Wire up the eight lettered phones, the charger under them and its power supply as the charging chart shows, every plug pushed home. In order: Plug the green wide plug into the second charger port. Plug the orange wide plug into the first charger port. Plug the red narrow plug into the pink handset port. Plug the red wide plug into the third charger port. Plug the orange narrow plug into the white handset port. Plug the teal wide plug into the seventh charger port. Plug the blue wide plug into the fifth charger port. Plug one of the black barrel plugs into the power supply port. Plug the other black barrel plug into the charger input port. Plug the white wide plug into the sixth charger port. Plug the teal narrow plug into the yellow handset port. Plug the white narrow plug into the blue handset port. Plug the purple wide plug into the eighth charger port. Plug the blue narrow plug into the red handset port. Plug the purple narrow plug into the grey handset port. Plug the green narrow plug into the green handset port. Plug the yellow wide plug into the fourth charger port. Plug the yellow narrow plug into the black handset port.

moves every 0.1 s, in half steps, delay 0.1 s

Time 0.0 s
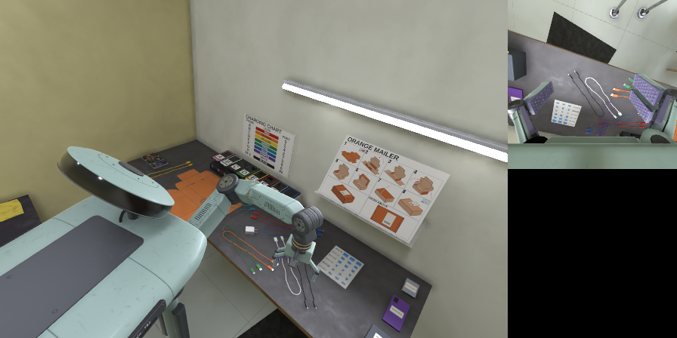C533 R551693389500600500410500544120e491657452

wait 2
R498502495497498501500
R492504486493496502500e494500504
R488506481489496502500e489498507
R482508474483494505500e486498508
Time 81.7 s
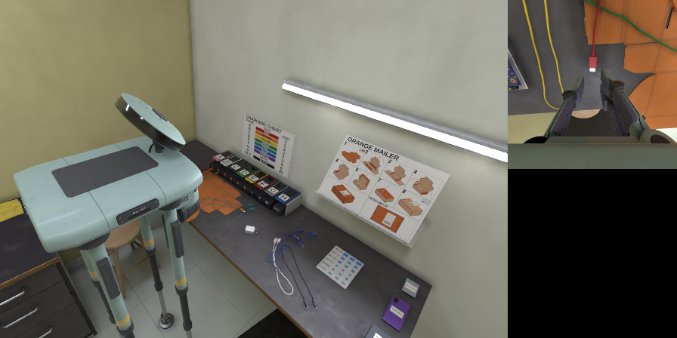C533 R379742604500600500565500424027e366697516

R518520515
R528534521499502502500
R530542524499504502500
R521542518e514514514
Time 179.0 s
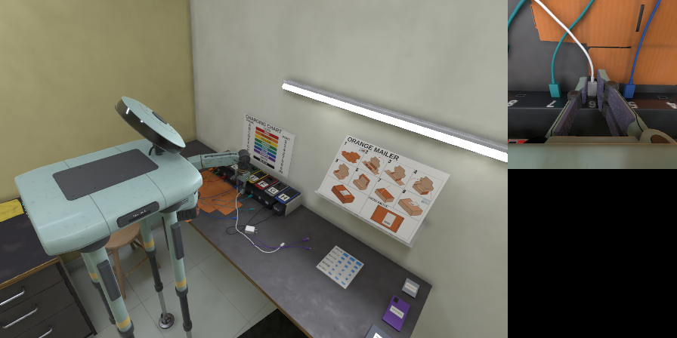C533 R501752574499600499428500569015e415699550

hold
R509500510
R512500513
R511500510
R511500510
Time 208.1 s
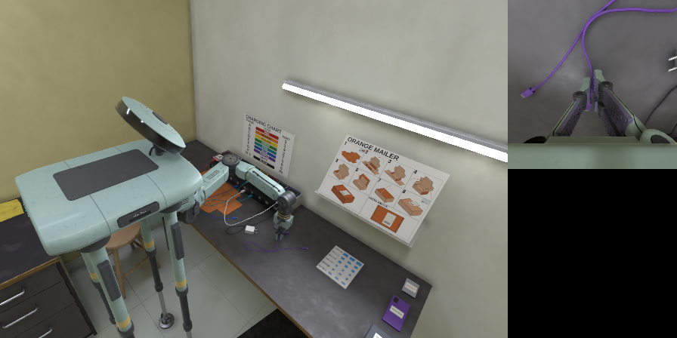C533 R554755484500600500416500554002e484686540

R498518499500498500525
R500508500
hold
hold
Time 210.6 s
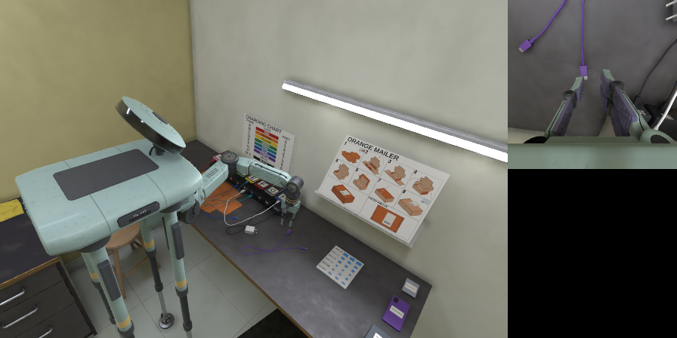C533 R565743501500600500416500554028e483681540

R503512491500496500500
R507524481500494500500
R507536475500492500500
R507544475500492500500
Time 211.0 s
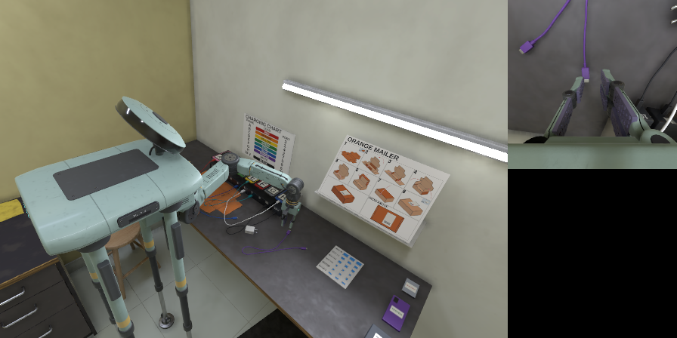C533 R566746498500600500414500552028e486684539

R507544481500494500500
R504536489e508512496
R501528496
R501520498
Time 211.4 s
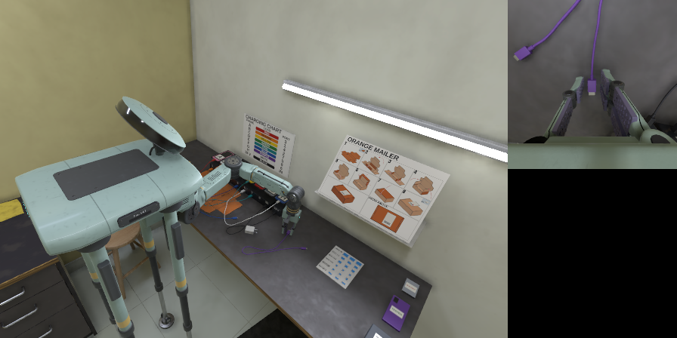C533 R567755495500600500412500548028e488687538

hold
hold
R500502500500498500490
R500502500500498500490
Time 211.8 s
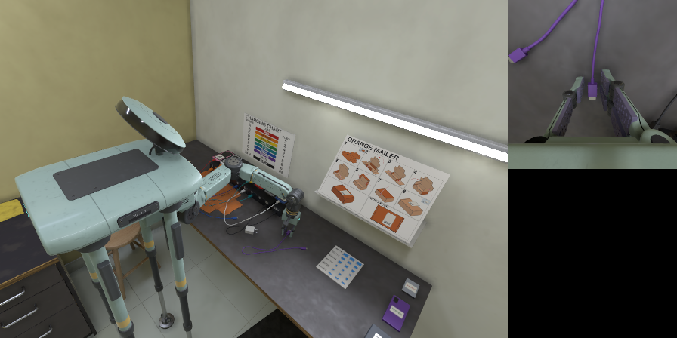C533 R567757495500600500412500548027e488688538

R500502500500500500474
hold
hold
hold
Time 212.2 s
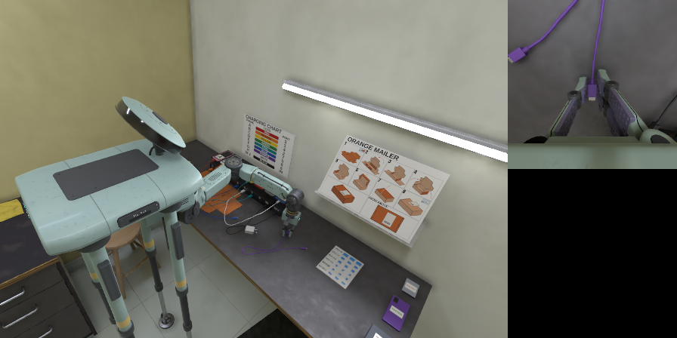C533 R567757495500600500412500548015e488688538

hold
hold
hold
hold
R496488501
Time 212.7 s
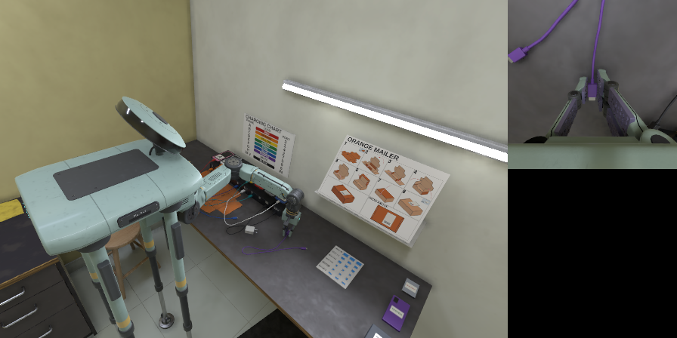C533 R567757495500600500412500548015e488688538

R490470498
R482438498
R474414495e479450505
R469394493e475438504
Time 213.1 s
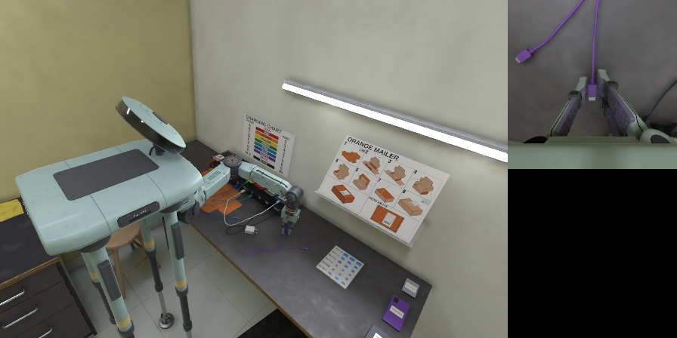C533 R564747494500600500412500548015e485682539

R464384493e474438501
R462378493e472442500
R460378494e471442498
R452384502500500500500e459446502
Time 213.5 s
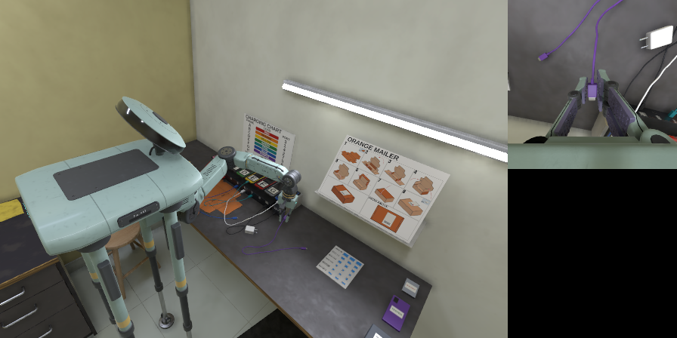C533 R556722492501600500412501548015e478668540

R443394511499500496500e441454510
R426406526498500489500e413468522
R413422539497500486500
R406434547497500486500
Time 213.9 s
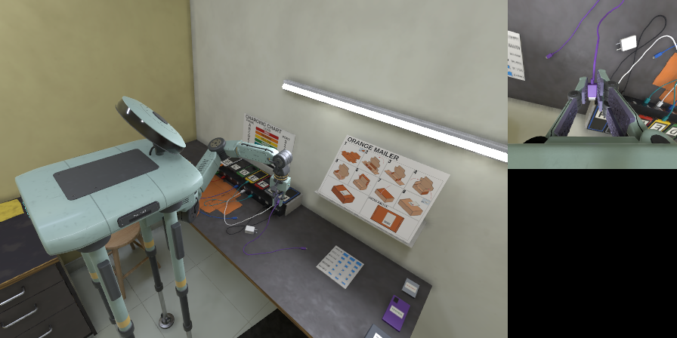C533 R542700496508600500413507548015e460662544

R407444551498502487500
R418474555498500493500
R430512557e410526512
R445554563501500509500e416510501
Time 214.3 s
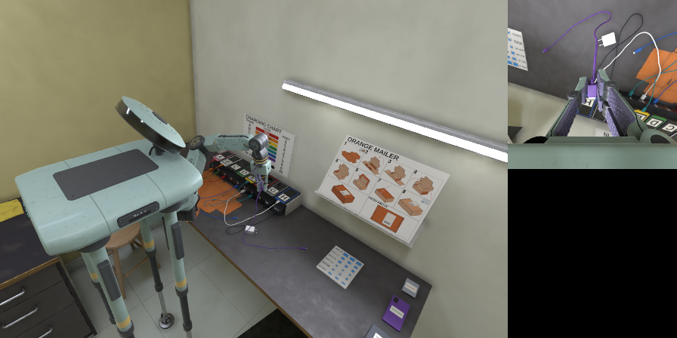C533 R523691507516599498414515548015e437666548

R451584569503500516500e434518501
R459596572501502520500e455538507
R469594572502504518500e465524502
R489594577504512512500e477512500
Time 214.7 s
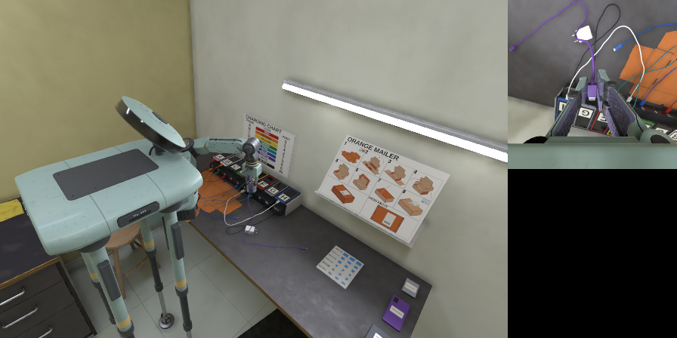C533 R513709522505600498413505549015e426672549

R510590583504520508500e500526506
R530582586501526503500e517544513
R541578581502528501500e525548513
R533574557503522499500e522542510
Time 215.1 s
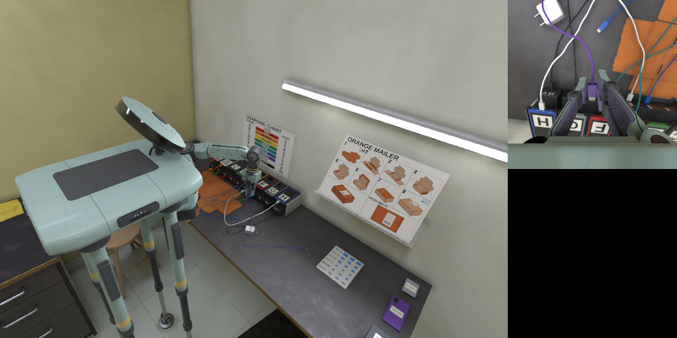C533 R516728540499600499422500562015e428679551

R521572531503512499500
R512564515503506499500
R507554505
R504548501501500498500
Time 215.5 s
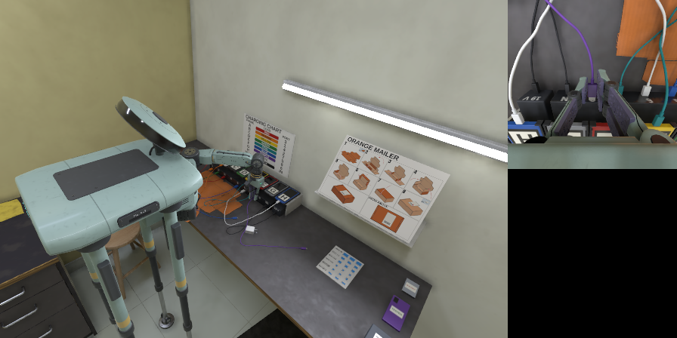C533 R520743547499600500427499569015e430687552

R502542501
R500532500
R502522501e500502500
R502512501
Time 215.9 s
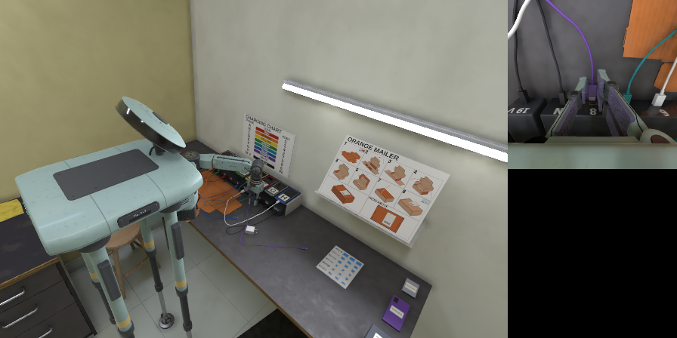C533 R520752547500600500427500569015e430691552

R500508500
hold
hold
hold
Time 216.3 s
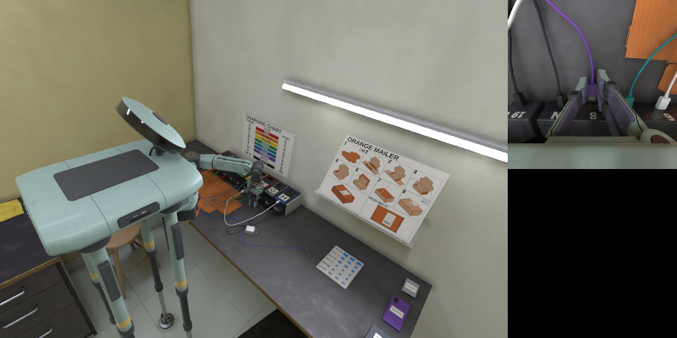C533 R520753547500600500427500569015e430691552

R505498508
R512498515
R513498516
R513500516
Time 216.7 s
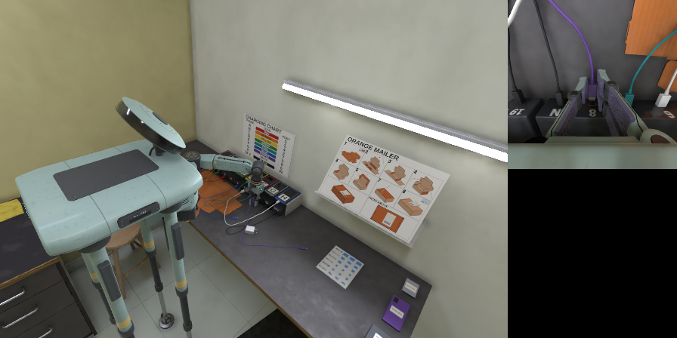C533 R522753549500600500427500568015e432691552

R512500513
R511500510
R509500510
hold
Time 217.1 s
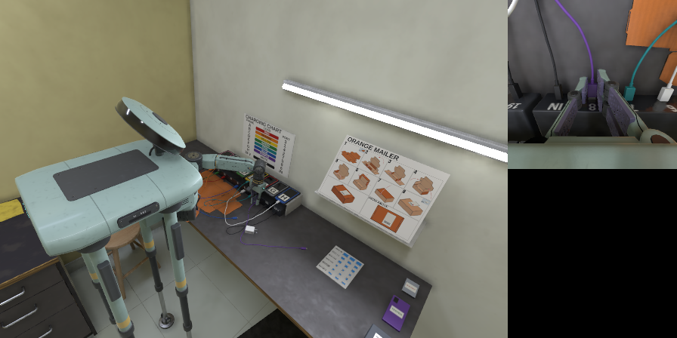C533 R524753551499600499427500569015e434692553

hold
R509500510
R512500513
R514500514
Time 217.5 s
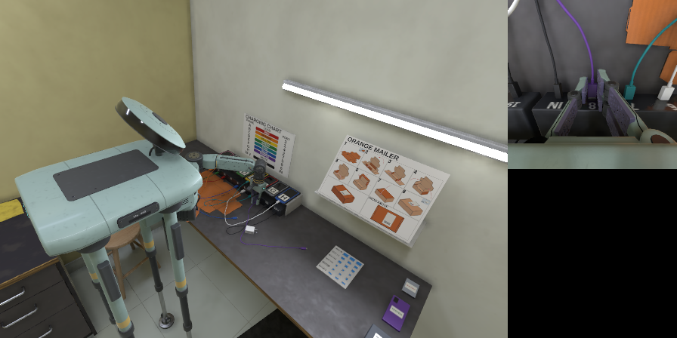C533 R524753552499600499427500569015e435692553

R509500510
R511500510
R509500510
R506500507
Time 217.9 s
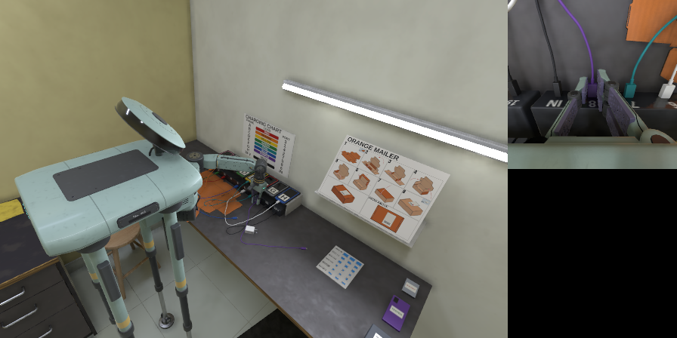C533 R525753552498600499427500569015e435692553

R501500503
R500500500
R499498497
R499498497
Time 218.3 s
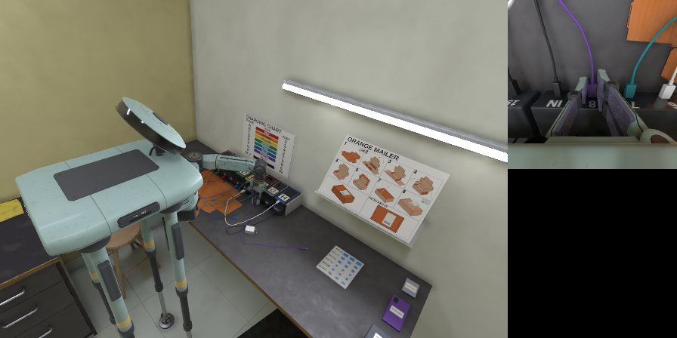C533 R524753552500600500427500569015e434692553

hold
hold
R499498497500502500512
hold
hold
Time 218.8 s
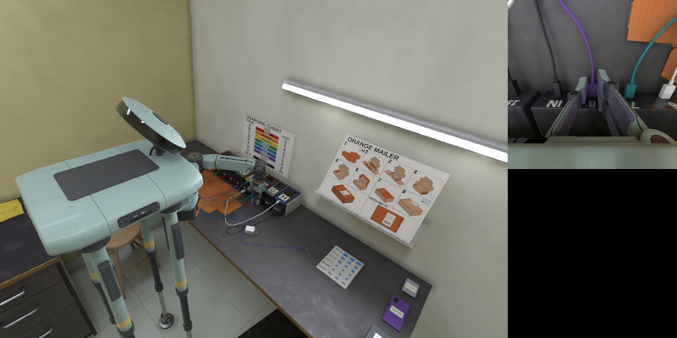C533 R524753551500600500428500569020e434692553

hold
R497498497
R492492493
R490476492
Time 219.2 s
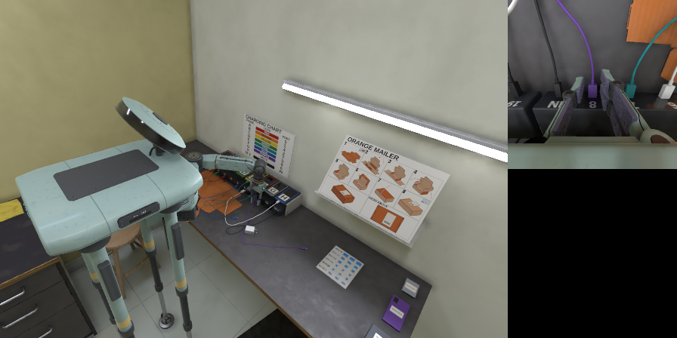C533 R524752551500600500428500569027e433691553

R495456496e494470498
R496452494500502500497
R493466491500504500500
R481482476500512500500
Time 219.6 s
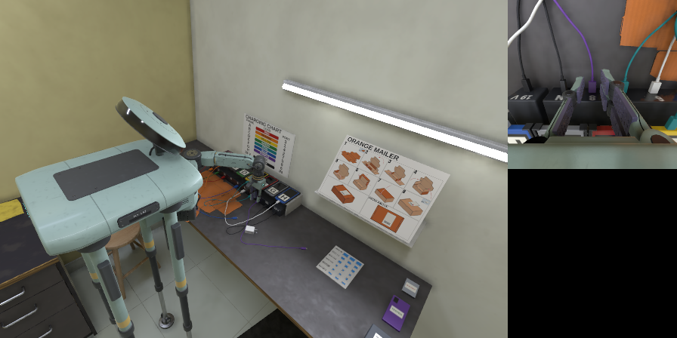C533 R522744549500600500428500570024e432686552

R468494459500524500500
R451500437500536500500
R437500422499546502500e451504493
R436500419499548502500e452498491
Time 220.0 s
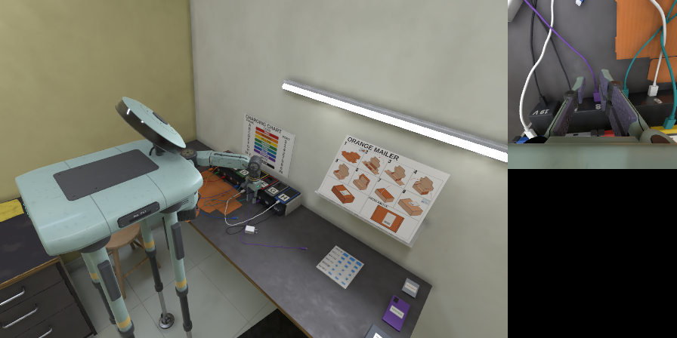C533 R514742539501600501445500583024e423687551

R440500425497544501500e457502491
R452500440497536501500e467504492
R465500455497526501500
R479500471499516502500
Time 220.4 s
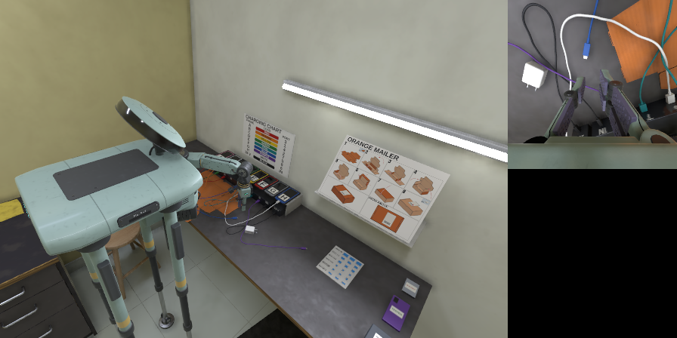C533 R502742524501600501472500596024e415688549

R487502483499510502500
R491502490498506499500
R494500493498504499500
hold
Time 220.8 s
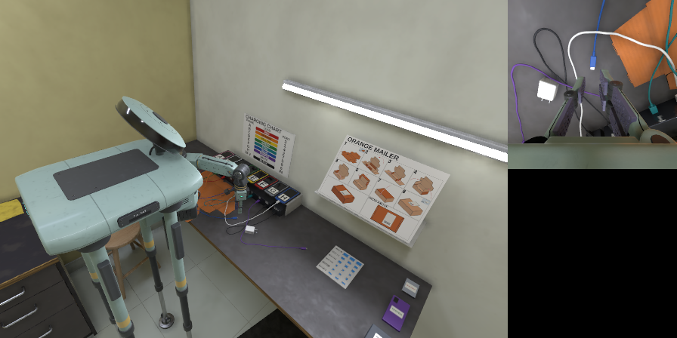C533 R499742520501600500479500598024e413688549

hold
R500500500
hold
hold
R490512498500504500500
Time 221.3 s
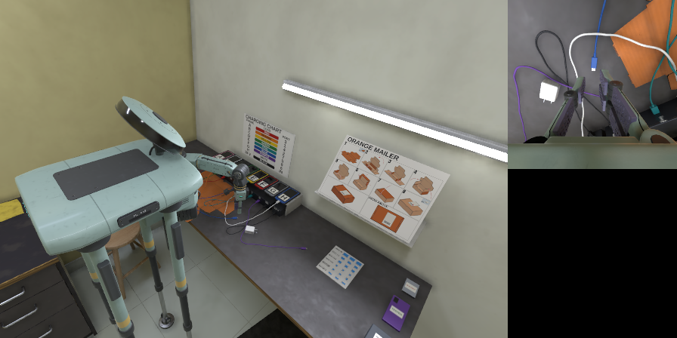C533 R499742520500600500480500598024e413688549

R477524498500506500500
R467538497500508500500
R465544498502510501500
R473544499501508503500
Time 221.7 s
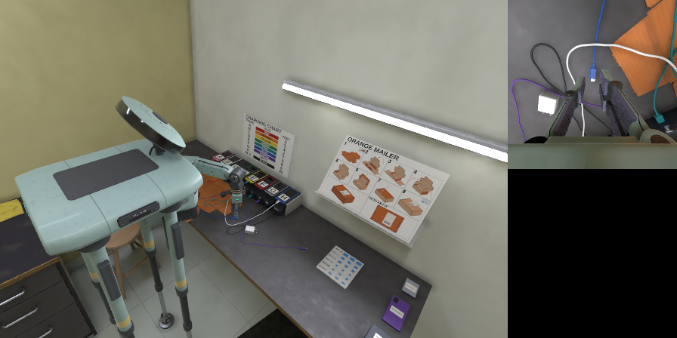C533 R493750519500600500486500599024e407693547

R485536499499504502500
R494528498e492510497
R498520499e498502499
R500510500
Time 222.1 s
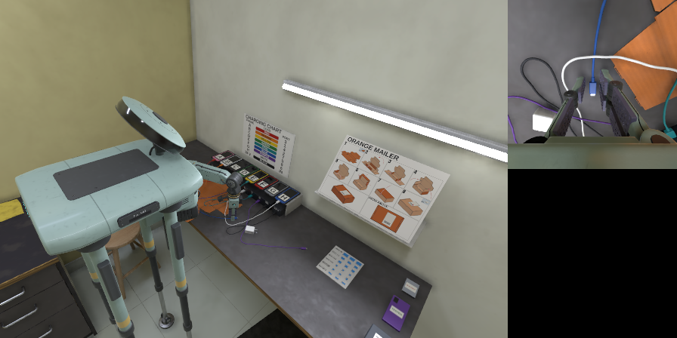C533 R491757519499600500488500599024e405696546

hold
R502502501500502500476
hold
R500502500
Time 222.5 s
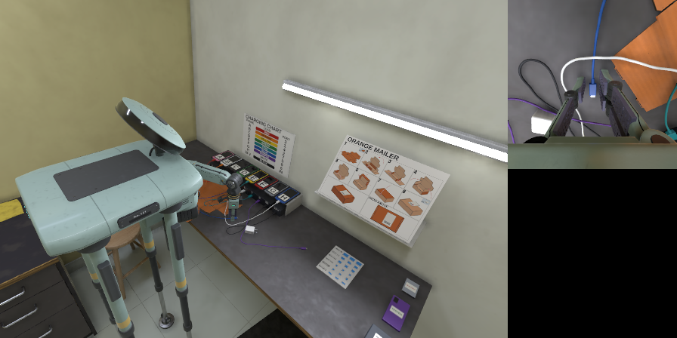C533 R491757519499600500488500599018e405696546

hold
hold
hold
hold
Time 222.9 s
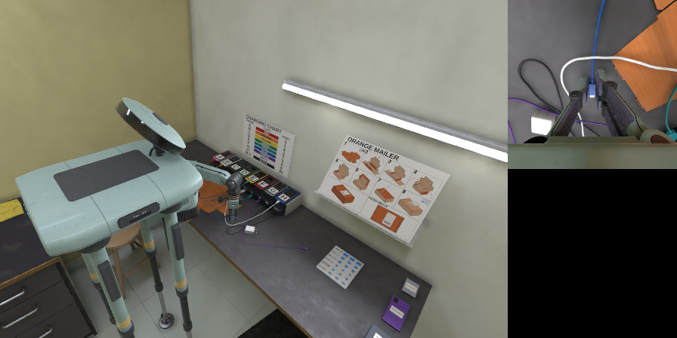C533 R491757519499600500488500599011e405696546

hold
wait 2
R507496511
R517488523
R532474541
